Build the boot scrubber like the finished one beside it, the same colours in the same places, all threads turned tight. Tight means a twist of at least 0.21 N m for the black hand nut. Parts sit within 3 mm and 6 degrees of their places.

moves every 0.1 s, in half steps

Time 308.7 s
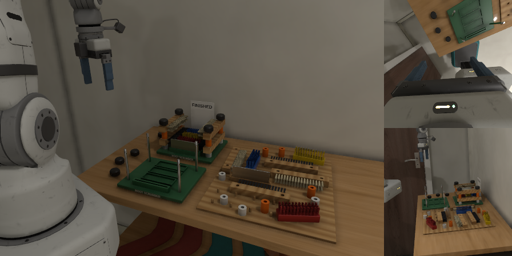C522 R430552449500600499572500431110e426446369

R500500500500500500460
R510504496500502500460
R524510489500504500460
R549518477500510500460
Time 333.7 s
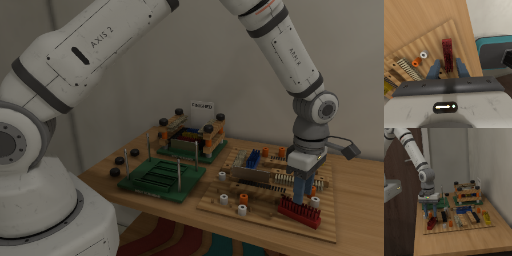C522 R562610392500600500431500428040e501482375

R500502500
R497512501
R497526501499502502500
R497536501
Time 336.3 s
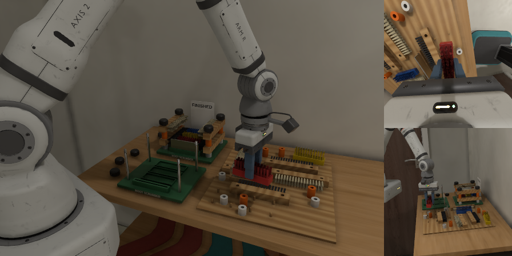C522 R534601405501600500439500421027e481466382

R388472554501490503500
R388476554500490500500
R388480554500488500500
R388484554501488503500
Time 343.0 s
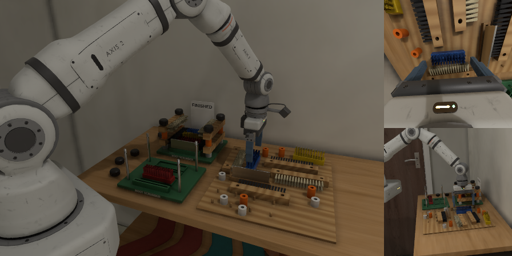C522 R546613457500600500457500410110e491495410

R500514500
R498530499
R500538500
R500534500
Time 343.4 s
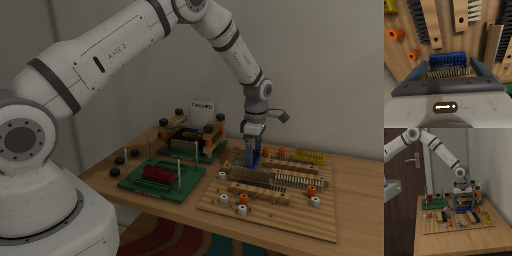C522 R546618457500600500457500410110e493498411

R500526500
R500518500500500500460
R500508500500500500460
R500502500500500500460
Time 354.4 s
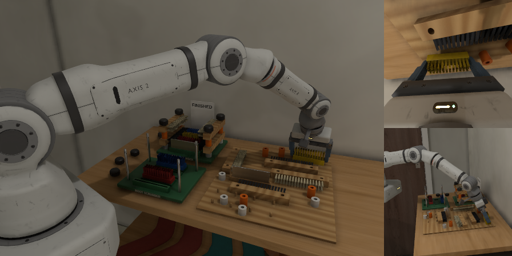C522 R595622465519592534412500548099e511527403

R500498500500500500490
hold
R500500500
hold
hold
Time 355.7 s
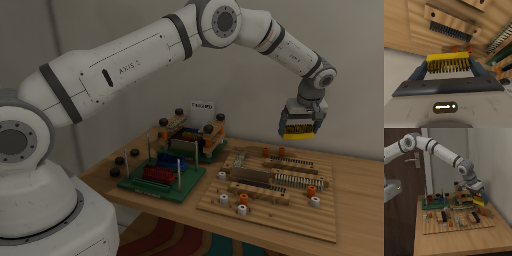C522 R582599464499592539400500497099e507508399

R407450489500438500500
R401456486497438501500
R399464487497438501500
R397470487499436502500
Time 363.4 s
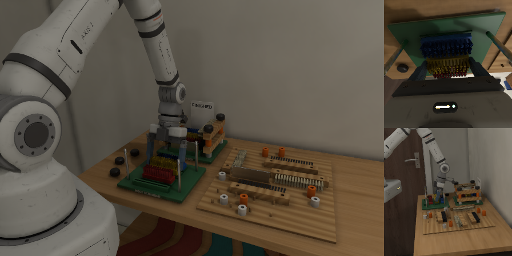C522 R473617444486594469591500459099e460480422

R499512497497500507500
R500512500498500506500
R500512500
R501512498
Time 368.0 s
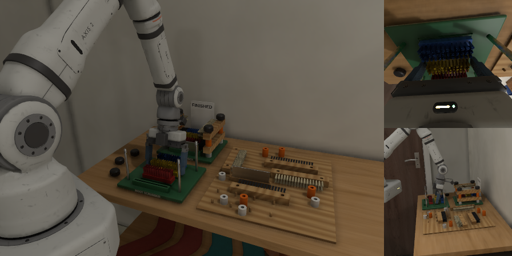C522 R474620444490596474592499460110e460480422

hold
hold
R500480500
R500456500
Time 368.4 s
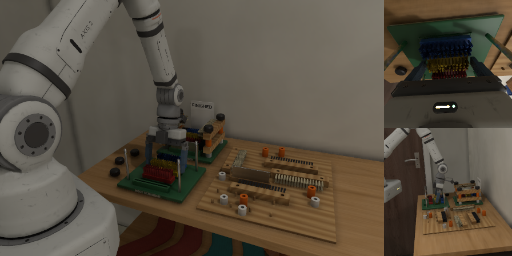C522 R474617445490596475592499460110e460479421

R501438498503506499500
R505428498504516500460
R519422495504530500460
R537422494507542499460
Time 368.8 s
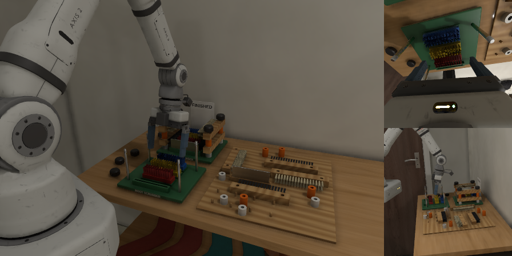C522 R476604444487597479586500449108e458469411

R566432489508552497460
R588444483509558495460
R602460480507560494460
R607474478505558493460
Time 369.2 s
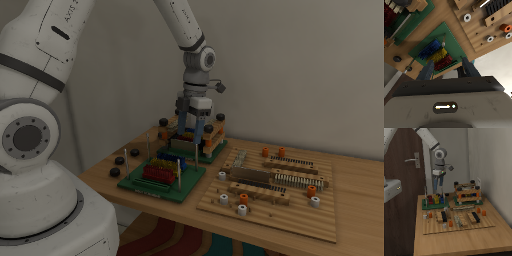C522 R496591441484598492553502415067e463464399

R609490479506558492460
R612504478504558491460
R610516477502558490500
R608528476500558489500
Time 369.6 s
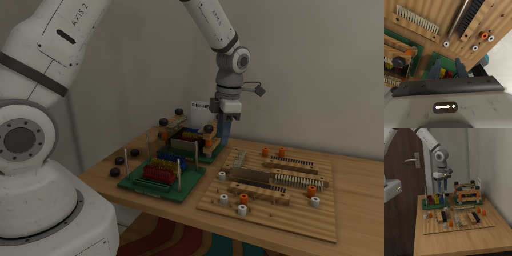C522 R517591437488599500517502402036e474467394

R600544480498558488500
R588556481497556488500
R565562486496548490500
R541562491497538492500
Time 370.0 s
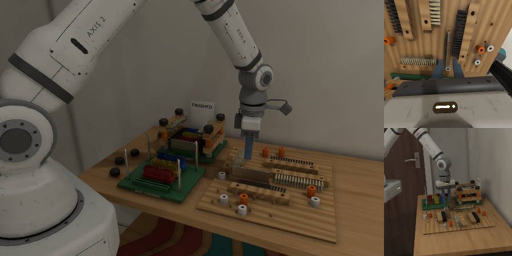C522 R537604432497600501473500404023e485476395

R519550495496528494500
R508536497498520495500
R502518501
hold
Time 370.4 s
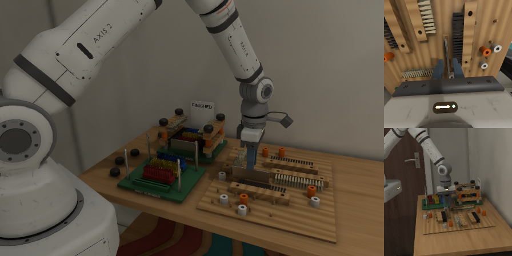C522 R539611432500600500461500408023e489481397

R500500500
hold
R500502500
R499512502500502500500
R497524501
R497528501
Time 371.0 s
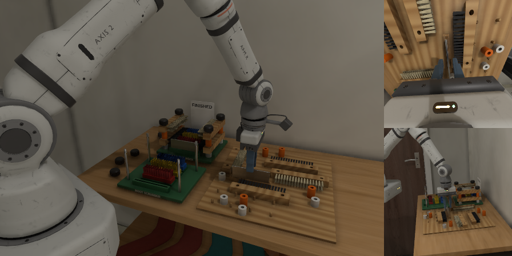C522 R539614432500600500461500408023e490483398

R500528500
R500522500
R500514500500500500477
R500508500500498500500
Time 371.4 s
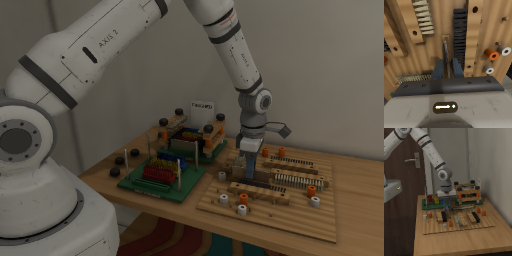C522 R539618432500600500461500408021e492486400

R500502500
hold
hold
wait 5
R500496500
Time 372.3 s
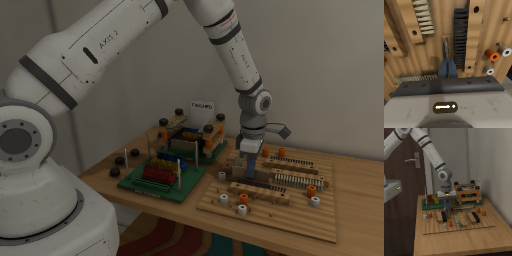C522 R539619432500600500462500408003e492486400

hold
hold
hold
R498480499
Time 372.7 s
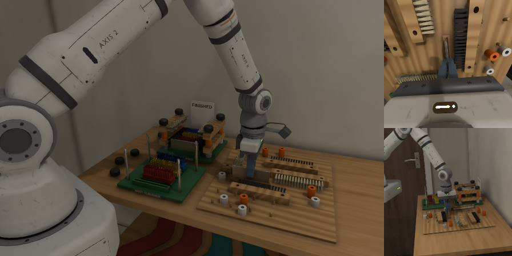C522 R539619432500600500462500408003e492486400

R498458499
R492432499
R481414498
R456408496
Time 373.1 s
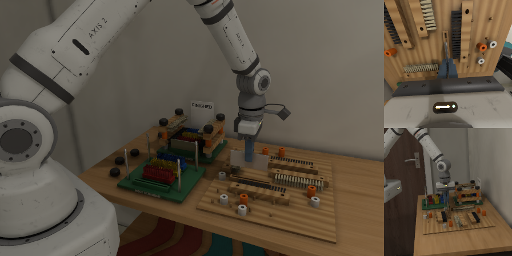C522 R537605432500600500461500408003e486477396

R431414494
R410426492
R397438491
R391452490499502502500
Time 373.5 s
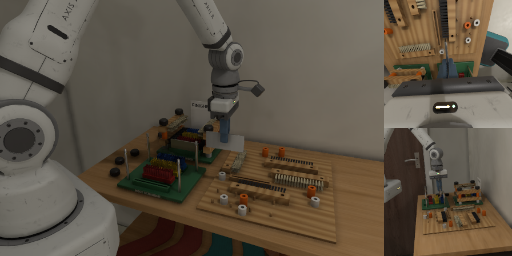C522 R516588430500600500461501408003e469462390

R387464491
R384474492
R382484491
R380496490
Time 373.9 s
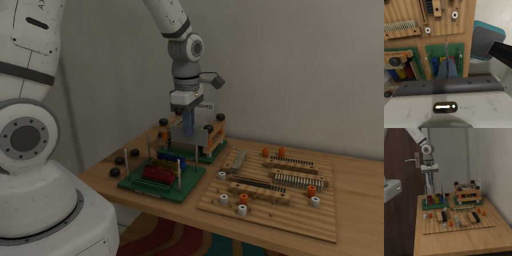C522 R494583428500600500461500408003e453453383

R382508491
R390528492500502500500
R404546491
R431566494
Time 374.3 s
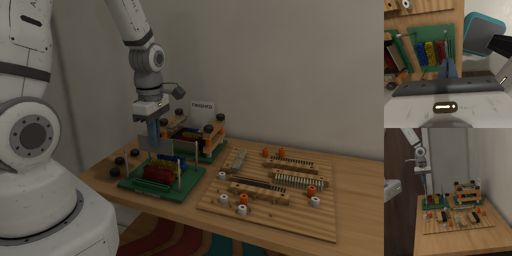C522 R469590426501600500460500408003e444451383

R460578498
R483578499
R496568500
R500550500
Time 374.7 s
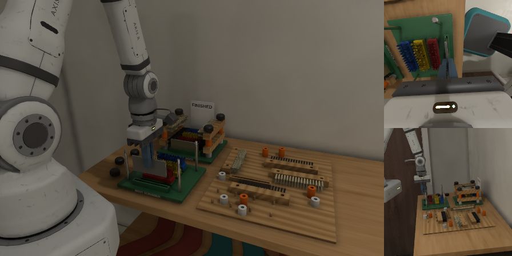C522 R465606425500600500460500408003e450458397

R500534500
R500516500
hold
hold
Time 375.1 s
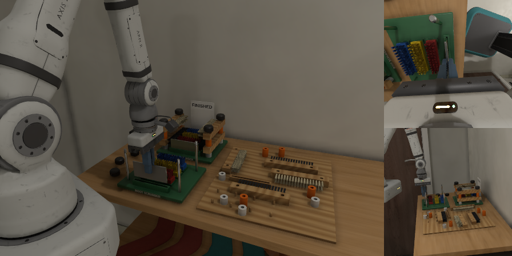C522 R465609426500600500460500408003e452461402

R500504496496502494500
R499510497496502490500
R498510499497500492500
R500506500
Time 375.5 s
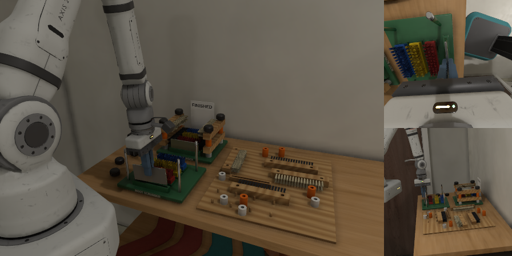C522 R465611425506600497459500409003e451462404

R501504503
hold
R497502503
R494502499501500503500
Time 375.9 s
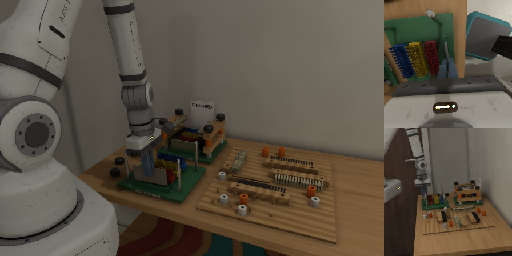C522 R465612426505600498459500409003e451463406

R496504498503500508500
R501508498504500510500
R503512499
R503514499501500503500
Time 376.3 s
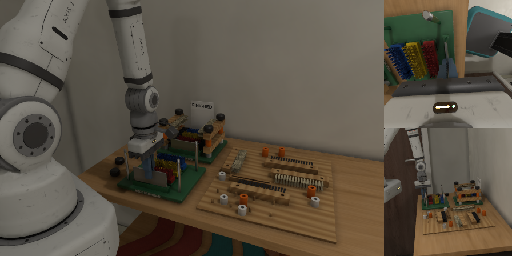C522 R465614426500600500459500409003e454465406

R503514499
R501510498
R500504500
hold
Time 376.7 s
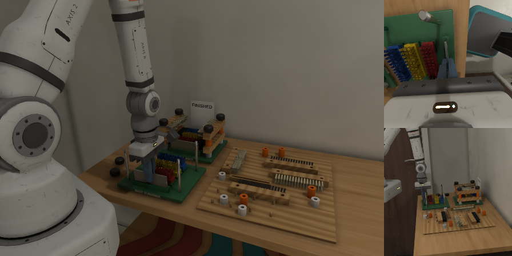C522 R465616425500600500459500409003e456466408

hold
R500498500500500500511
R500496500
hold
hold
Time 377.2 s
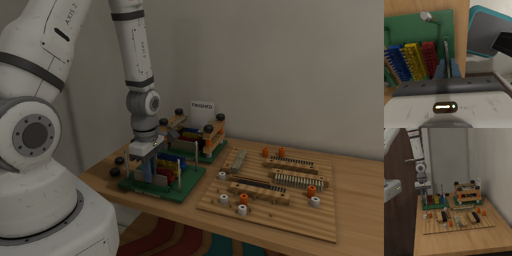C522 R465616426500600500459500409014e455466408

hold
hold
hold
hold
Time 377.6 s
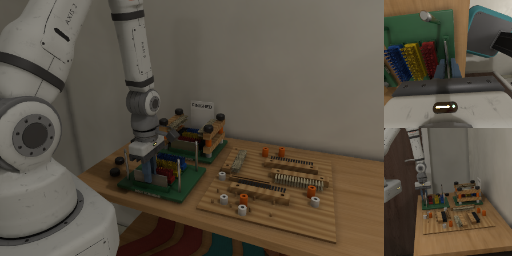C522 R465616426500600500459500409014e455466408

hold
hold
hold
hold
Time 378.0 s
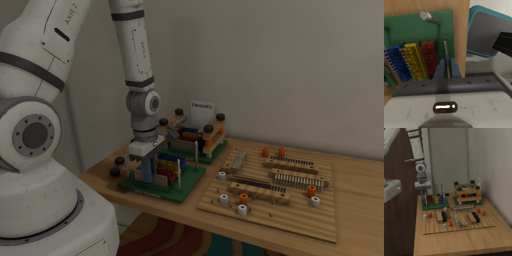C522 R465616426500600500459500409014e455466408

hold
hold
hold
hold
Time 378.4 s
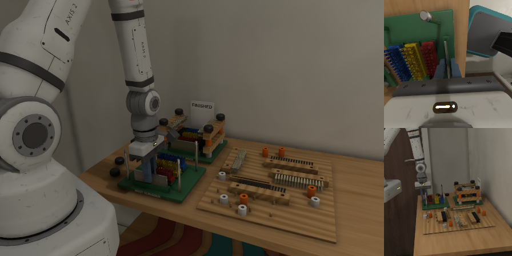C522 R465616426500600500459500409014e455466408

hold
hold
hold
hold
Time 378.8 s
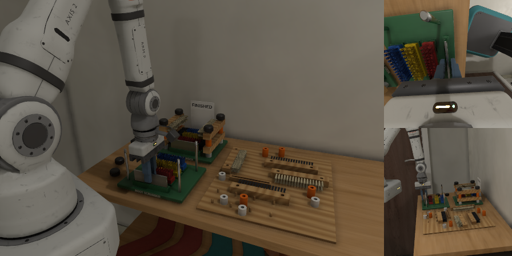C522 R465616426500600500459500409014e455466408

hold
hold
R500496500
R498480499
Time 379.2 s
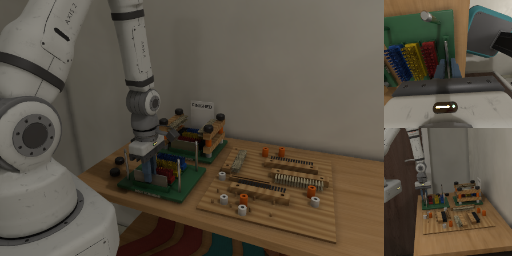C522 R465616426500600500459500409014e455466407

R499460497
R503436497501500503500
R510418496503498508521
R530418491505498513500
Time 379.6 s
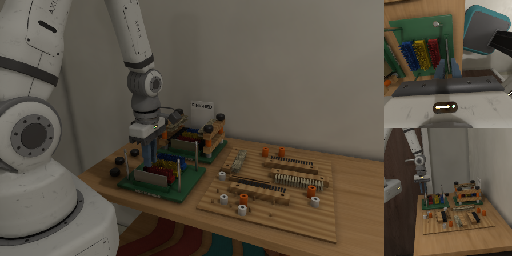C522 R467600425496600502460500408019e450457395

R551430483508498517500
R578450475507498518500
R598472470507496520500
R606496467508496521500
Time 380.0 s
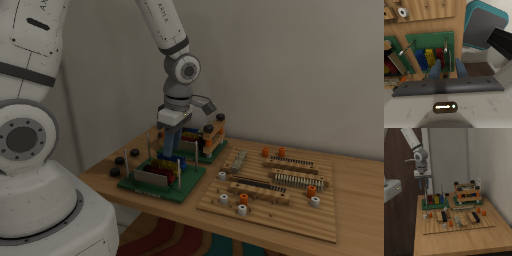C522 R485591419481598508462500408035e456454383

R606514465508496521500
R602532465508496521500
R596548469507498518500
R583562473507498518500
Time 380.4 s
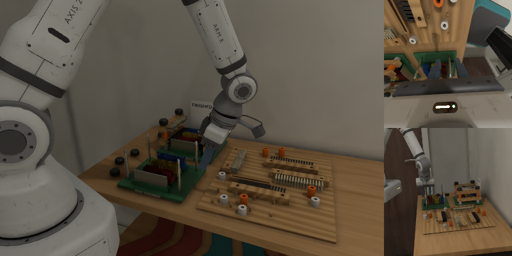C522 R506599413466593513464500407035e478464382

R569570477507496518500
R546570485506498516500
R527562492504498510500
R512548497503498508500
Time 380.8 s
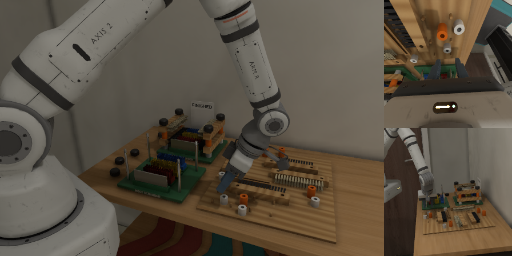C522 R515613410455588517466500406035e497480382

R505534498
R501518498501500503500
hold
hold
hold
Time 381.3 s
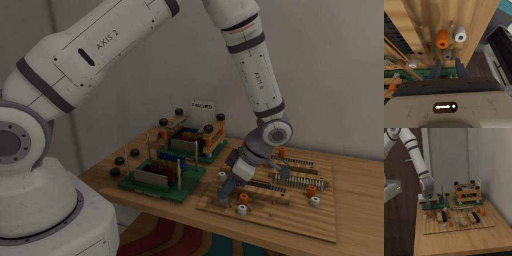C522 R516617409453587517466500406035e500485383

R497510501
R497520501500502500500
R500524500
R503522499
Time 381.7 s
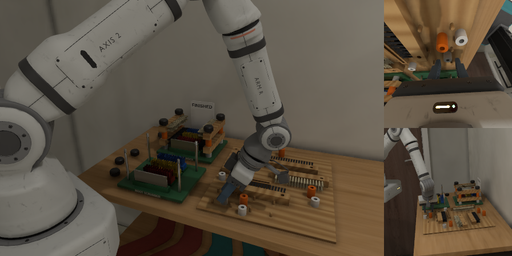C522 R515620410453587517465500406035e502487383

R500516500
R500510500500500500465
R500504500
hold
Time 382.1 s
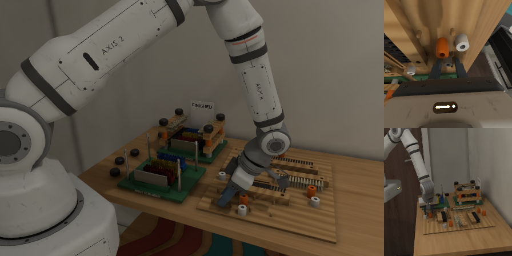C522 R516623410453587518465500406033e503489384

R500500500500498500500
hold
hold
hold
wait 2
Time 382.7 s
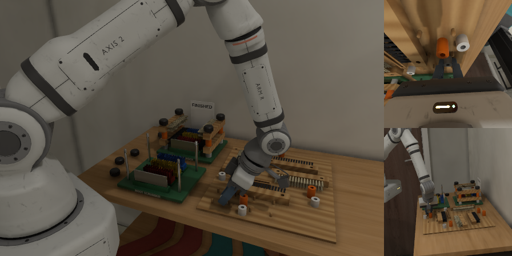C522 R516623410453587517466500406019e503489384

R498482499
R497460501
R488440503500502500500
R473430508500504500500
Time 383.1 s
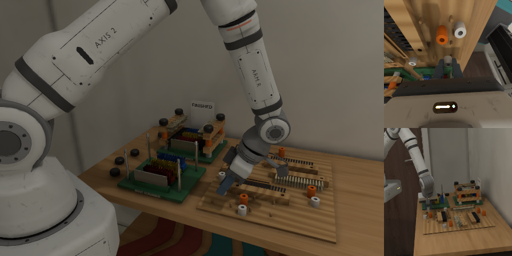C522 R514614410453587518465500406019e499483383

R452420516500506500500
R435416520500506500500
R430422522500506500500
R431434523499506502500
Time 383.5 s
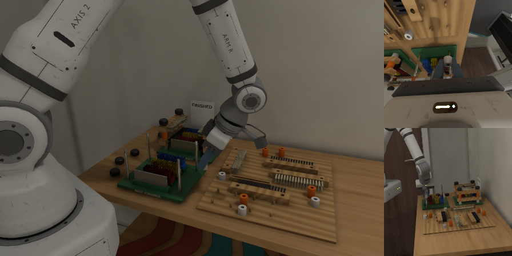C522 R502598414455587519461500408019e484468381

R439450520501504503500
R449464517502504501500
R465486511
R477502508
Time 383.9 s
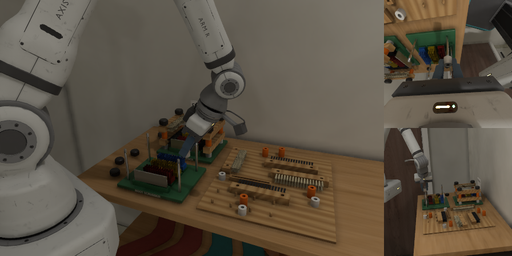C522 R490591417455587521458500409019e473461380

hold
R497502501
hold
hold
hold
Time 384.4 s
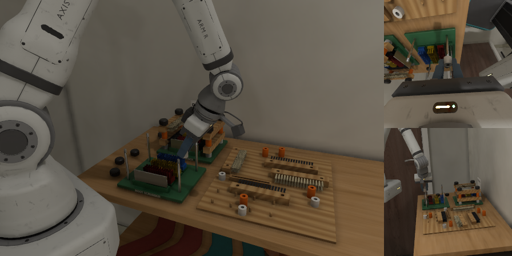C522 R490591418455587521458500409019e473461381

hold
R500502500
hold
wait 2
R492502503497502501500
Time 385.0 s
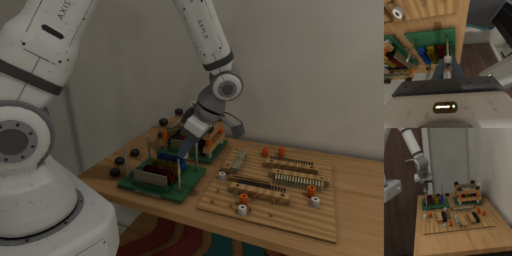C522 R490592418455587521458500409019e473461381

R485504509495502502500
R480506511495500502500
R481506509495500502500
R489506506497500503500
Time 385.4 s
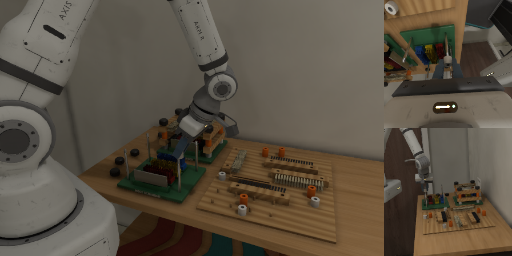C522 R486593420454587518458496410019e472462383

R497508503
R500510500
R500512500
R500512500
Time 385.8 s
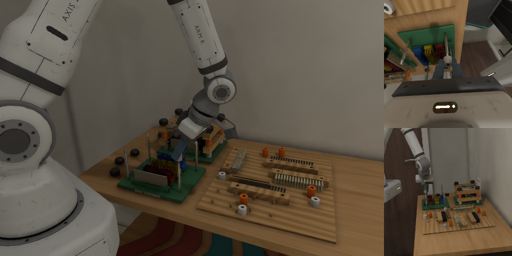C522 R485595420453587517458495409019e474463385

R501512503
R501512503
R502514501501500498500
R500516500503500497500
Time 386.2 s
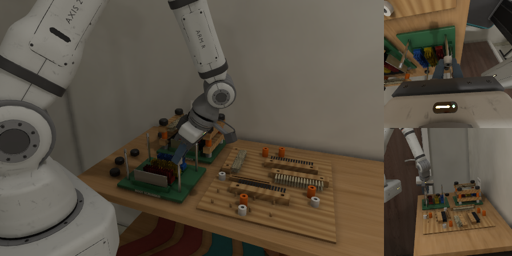C522 R485598420453587517458496409019e476465386

R501520498506500496500
R501532498505500498500
R501546498504500500500
R500556500
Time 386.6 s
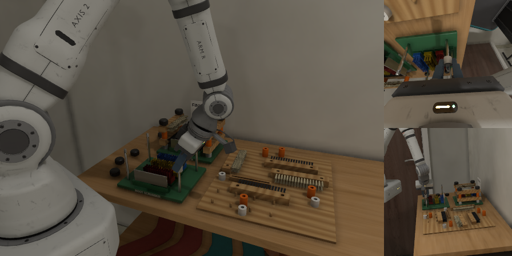C522 R485605420455587521458500409019e480468388

R500562500
R500560500
R500552500
R500540500
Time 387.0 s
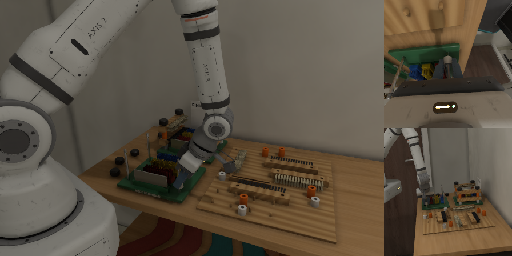C522 R485618420455587521458500409019e489478393

R500526500
R500512500
hold
hold
R500500500500500500512
